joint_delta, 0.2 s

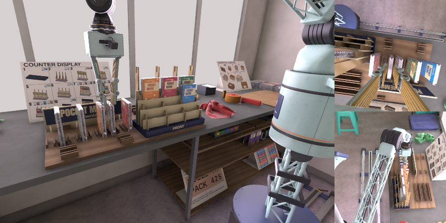R joints -35 54 83 0 43 -115, 768 521 157, 0 0 -100, 49 87 0, 23. Torso joints 251. Base. Camera 258 1009 354, 42 -84 -34, -89 -46 4

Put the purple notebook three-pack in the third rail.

R500502502499495501499 B500500500
